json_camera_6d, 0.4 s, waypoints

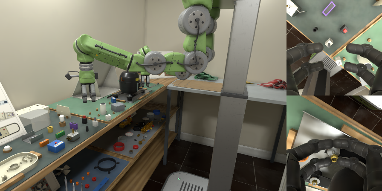R 12 -65 1461, -2 96 29, 9 29 -95, 0, tips 18 -8 130, 18 5 130, -18 11 131, -18 -12 131. L -256 26 919, -2 95 32, -35 -31 89, 35, tips 18 26 131, 18 -25 131, -18 -26 131, -18 25 130. Base. Camera 1248, 2 -96 -29
{"right": {"position": [0.012, -0.065, 1.461], "rotation": [0.995, -0.009, 0.094, 0.093, 0.294, -0.951], "gripper": 0.000, "thumb": [0.018, -0.008, 0.130], "index": [0.018, 0.005, 0.130], "middle": [-0.018, 0.011, 0.131], "ring": [-0.018, -0.012, 0.131]}, "left": {"position": [-0.256, 0.026, 0.919], "rotation": [-0.937, 0.089, -0.337, -0.348, -0.307, 0.886], "gripper": 0.035, "thumb": [0.018, 0.026, 0.131], "index": [0.018, -0.025, 0.131], "middle": [-0.018, -0.026, 0.131], "ring": [-0.018, 0.025, 0.130]}, "base": [0.000, 0.000, 0.000]}

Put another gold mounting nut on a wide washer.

{"right": {"position": [0.013, -0.060, 1.463], "rotation": [0.995, 0.009, 0.101, 0.094, 0.294, -0.951], "gripper": 0.000, "thumb": [0.018, -0.006, 0.130], "index": [0.018, 0.003, 0.129], "middle": [-0.018, 0.008, 0.129], "ring": [-0.018, -0.009, 0.129]}, "left": {"position": [-0.256, 0.026, 0.919], "rotation": [-0.937, 0.089, -0.337, -0.348, -0.307, 0.886], "gripper": 0.036, "thumb": [0.018, 0.026, 0.131], "index": [0.018, -0.025, 0.131], "middle": [-0.018, -0.026, 0.130], "ring": [-0.018, 0.025, 0.131]}, "base": [0.000, 0.000, 0.000]}
